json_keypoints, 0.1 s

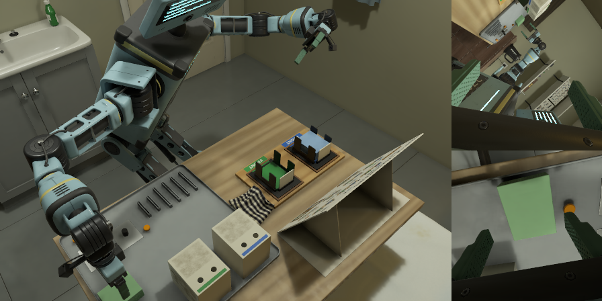R 198 -758 103, 0 0 -100, -85 52 0, 89. L 557 202 254, -29 -94 -20, 49 -33 81, 110. Base. Camera 637 -1148 1029, -21 69 -69, 96 26 -4
{"right": {"points": [197.7, -758.3, 222.5, 244.5, -786.6, 102.6, 151.3, -729.6, 102.5]}, "left": {"points": [592.0, 314.1, 278.3, 588.4, 180.8, 307.1, 525.3, 223.0, 201.6]}, "base": [0.0, 0.0, 0.000]}

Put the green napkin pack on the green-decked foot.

{"right": {"points": [197.8, -756.8, 211.4, 244.6, -785.0, 91.4, 151.4, -728.1, 91.4]}, "left": {"points": [592.0, 314.1, 278.2, 588.4, 180.7, 307.1, 525.2, 223.0, 201.6]}, "base": [-0.1, -0.1, 0.000]}
